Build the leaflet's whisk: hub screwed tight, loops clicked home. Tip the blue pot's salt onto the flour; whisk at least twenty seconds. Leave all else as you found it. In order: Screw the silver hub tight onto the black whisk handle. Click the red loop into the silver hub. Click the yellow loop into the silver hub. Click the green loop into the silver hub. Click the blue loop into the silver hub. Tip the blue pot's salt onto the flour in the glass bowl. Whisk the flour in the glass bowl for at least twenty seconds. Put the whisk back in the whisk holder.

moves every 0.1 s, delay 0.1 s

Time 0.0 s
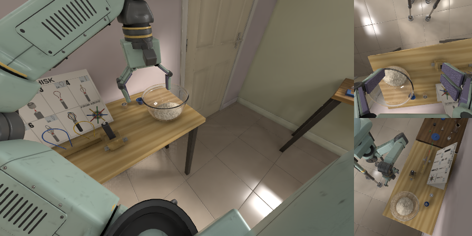C544 R478550334500600500411500455120e422532278

hold
R500497500
R500491500e500491500
R500483500e500482500
R500476500e500477500
R500473500e502476500
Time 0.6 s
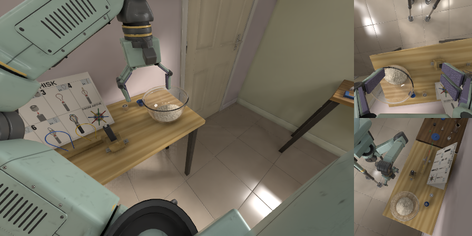C544 R478549334500600500411500455120e422532278

R500476500e501478500
R500479500e500480500
R500482500e499481500
R500488500e497484500
Re498491499
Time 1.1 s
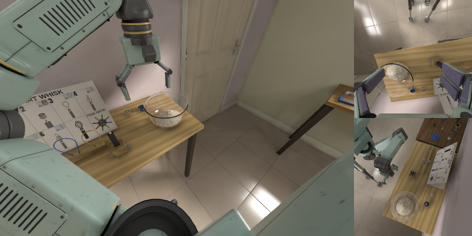C544 R478549334500600500411500455120e422532278

hold
hold
hold
hold
B501500503
B504500513
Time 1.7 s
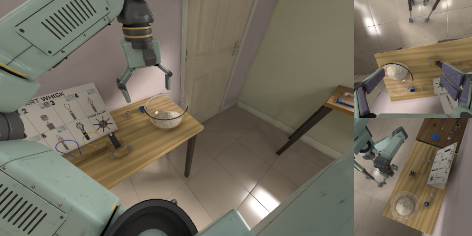C544 R478550334500600500411500455120e422532278

B508501530
B513501546
R499500500 B516502558
B518502563
B518502563
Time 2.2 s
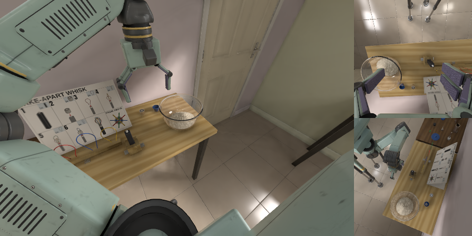C544 R478550334500600500411500455120e419532276

B516502558
B512502547
B508501531
B503500512
hold
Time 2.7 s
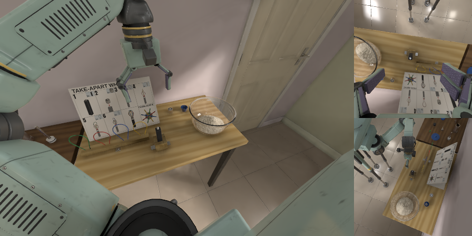C544 R478550334500600500411500455120e422532278

hold
hold
hold
hold
hold
R501506507500496500460
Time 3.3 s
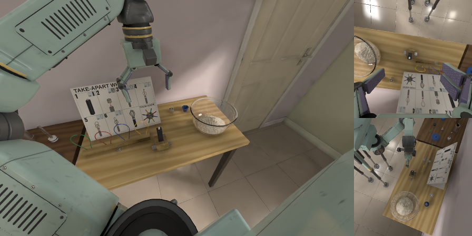C544 R478550334500600500411500455120e422532278

R503514516500490500460
R505522526500484500460
R506529534500479500460
R506534540500476500460
R507537543501474500460e509509526
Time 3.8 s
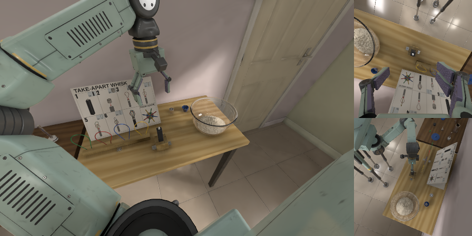C544 R480560346500600499425499434095e425532285

R508539545501472500463e509517532
R508539545501472500500e511516531
R508540546501472500500
R508538545501472500500
R508539546501471500500
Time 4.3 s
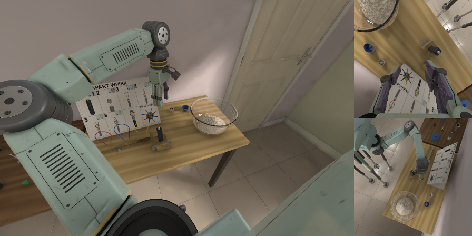C544 R485581370500600499467499406054e433539301

R507539545502472500500
R507539545502473500500
R508538544501473500500
R508537543501474500500
R507534540502476500500
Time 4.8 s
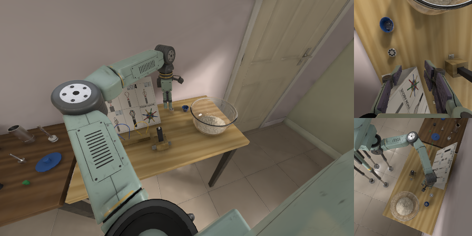C544 R489602393500600499517499402054e445548317

R505528533502479500500
R504524527501483500500
R504518520501488500500
R503511513501492500500
R501505507
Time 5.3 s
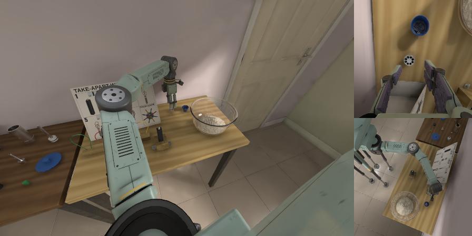C544 R491614408500600499547500412054e455556326

hold
hold
hold
R500500500500499500500
hold
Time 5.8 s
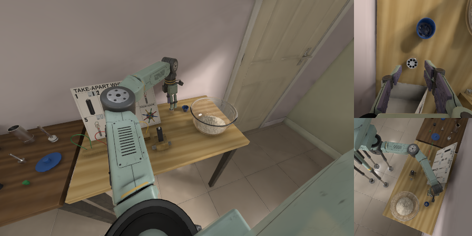C544 R491615409500600500549500413054e456556326

R500500500500500500500
hold
R500501500500500500492
R500509500
R500518501
R500524501
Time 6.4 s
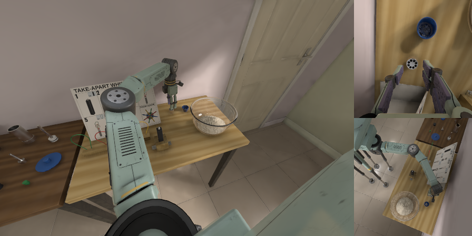C544 R491619409500600500549500413046e455558326

R501525501
R500521501
R500517501
R500510501
hold
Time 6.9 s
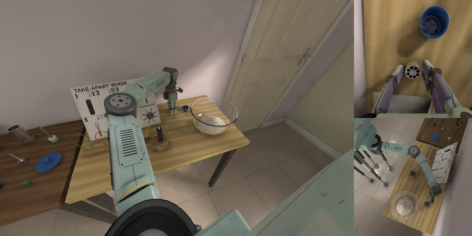C544 R491629410500600500549500413046e455563327

hold
R500500500500500500460
R500500500500500500460
R500500500500500500460
R500500500500500500461
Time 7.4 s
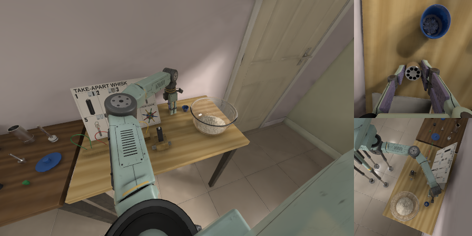C544 R491629410500600500549500413033e455563327

hold
hold
hold
hold
R500490500
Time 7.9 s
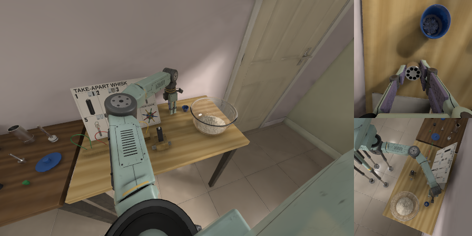C544 R491629410500600500549500413032e455563327

R500481499500499500500
R501476495500494500500
R501478489500486500500
R501480483500476500500
R501481477500468500500
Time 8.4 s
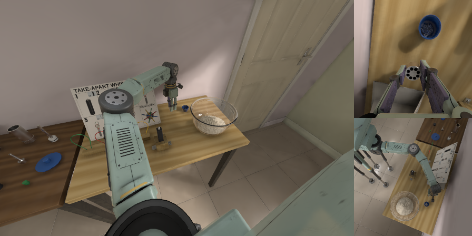C544 R491618406500600500566500425032e452556324

R502481473500463500500
R502481471499460500500
R502479469499458499500e482486483
R502479470499459499500e480498485
R501479470500457500500e481496484
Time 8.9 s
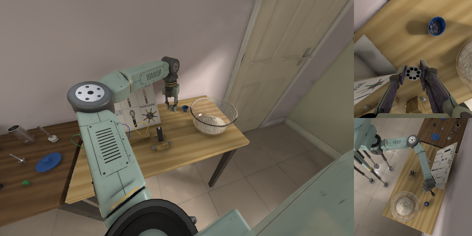C544 R492608390500600501599500487032e442548315

R502480470499458500500e484496485
R502480470499459500500e486493485
R502480470499457500500e486497486
R501479470499457500500e487493484
R501481469499457499500e487498486
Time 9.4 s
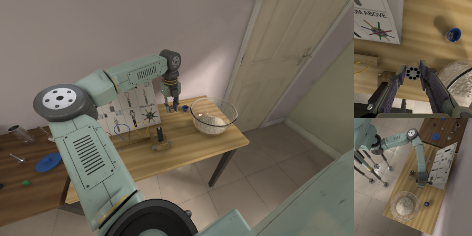C544 R493597374500600501580500560032e434544306

R499482469499459500500e487494483
R498485469499459500500e487495482
R496486468499457500500e486495480
R494488468500457499500e487490476
R493491469500461499500e487493477
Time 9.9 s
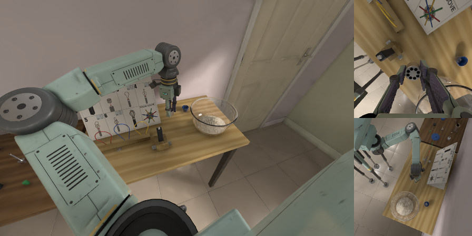C544 R492589357500600501515499599032e427541296

R492493471499463500500e487499480
R492496475499468500500e490497481
R493497480499474500500
R495498485499482500500
R497498490499488500500
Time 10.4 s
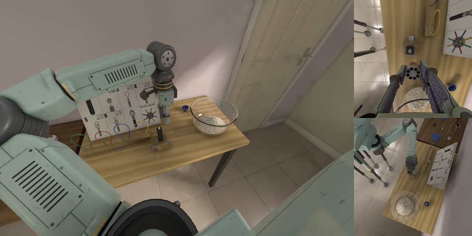C543 R488587345499600500463500593032e422538285

R498499495500493499500
hold
R500500500500500500500
hold
hold
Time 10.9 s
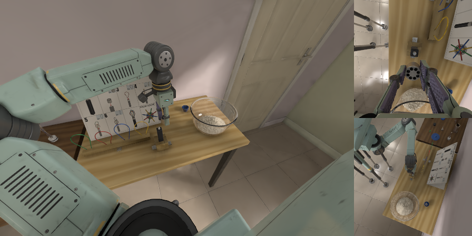C544 R488587344500600500458500591032e421537283

hold
R494502498
R487504496
R483506494
R484507495
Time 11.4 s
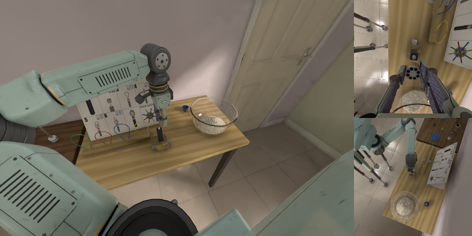C544 R483588342500600500458500591032e419538280

R489508497
R495508498
R499506499
hold
hold
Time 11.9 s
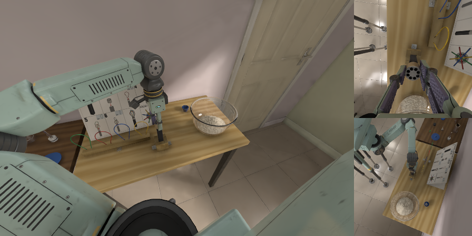C544 R480592341500600500458500591032e417540278

R500499500
hold
R499500500
R499501500
R500503500
R500504500
R500504500
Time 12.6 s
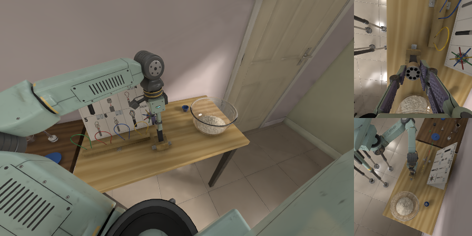C544 R480592341500600500458500591032e417540278

R500503500e498505502
R500503500
R500504500
R500500500
hold
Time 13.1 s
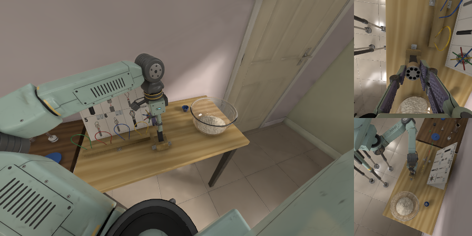C543 R480594341500600500458500591032e416542278

hold
hold
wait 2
R500500500500502500500
R500500500500514500500
R500500500500529500500
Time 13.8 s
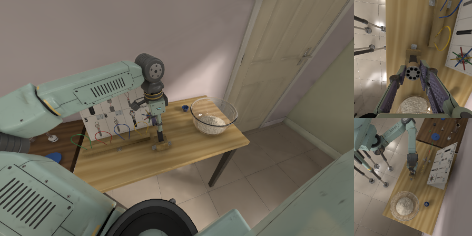C544 R480594341500600500461500592032e416543278

R500500500500544500500
R500500500500554500500e495526512
R500500500500558500500e497520510
R500500500500559500500e499510505
R500500500500559500500e500500500
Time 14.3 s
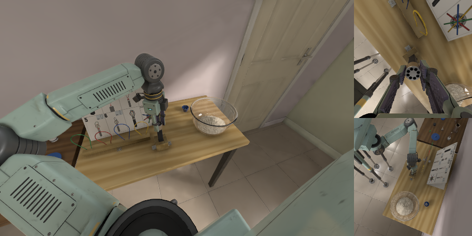C544 R480594341500600500547500588032e414552283

R500500500500559500500e500501501
R500500500500559500500e500498499
R500500499500560500500e500499499
R500500499500559500500e500499499
R500500500500559500500e500498499
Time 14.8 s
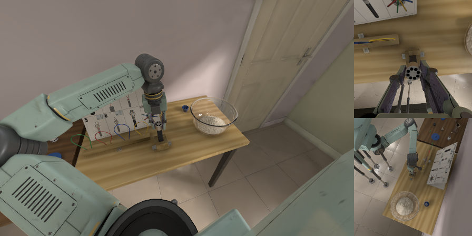C544 R480594341500600500600500499032e414552282

R500500500500559500500e500502501
R500500500500559500500e501497499
R500500500500560500500
R500500500500559500500e500501501
R500500500500559500500e500500500
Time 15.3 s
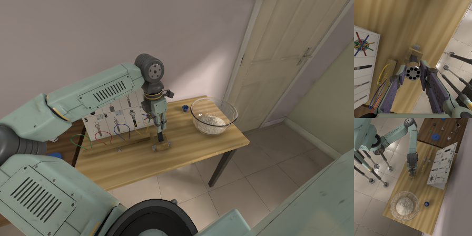C544 R480594341500600500546500411032e414552283

R500500499500559500500e501497499
R500500500500559500500e500498499
R500500500500560500500e500500500
R500500500500560500500e500498499
R500500500500560500500e500501501
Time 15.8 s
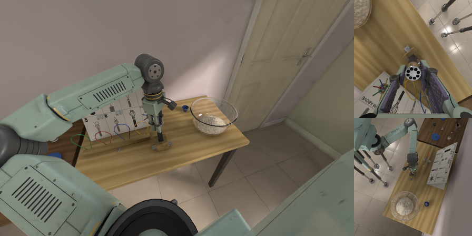C544 R480594341500600500442500418032e414552282

R500500500500559500500e500499500
R500500500500560500500e500500500
R500500500500559500500e500499499
R500500500500557500500
R500500500500549500500
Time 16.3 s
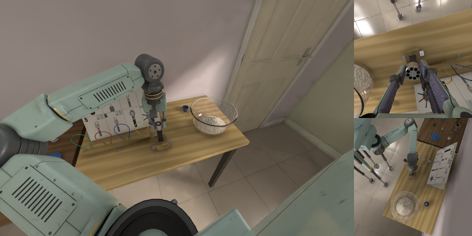C544 R480594341500600500401500513032e414553283

R500500500500539500510e499514507
R500500500500522500509
hold
hold
hold
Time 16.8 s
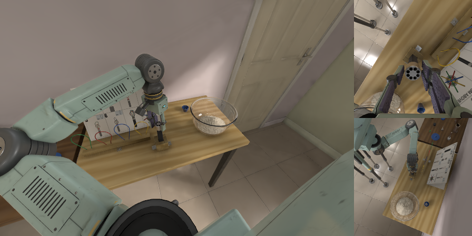C544 R480594341500600500417500556041e414557285

hold
R500500500500486500500
R500500500500471500500
R500500500500457500500
R500500500500449500500
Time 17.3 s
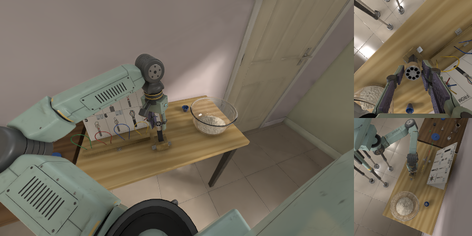C544 R480594341500600500402500522041e414553283

R500500500500446500500
R500500500500445500500e505473487
R500499500500443500500e503485493
R500499500500444500500e502492496
R500500500500444500500e500499499
